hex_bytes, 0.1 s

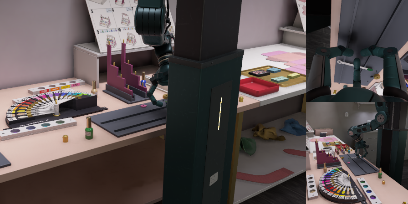R 65 528 1446, -2 100 2, -43 -3 90, 20, tips 0 -18 136, 16 9 136, -16 9 137. Base. Camera 564, 1 33 94, 100 -4 0

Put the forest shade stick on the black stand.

71F7A37F781780775BDDB800800800800800800800800800800800800
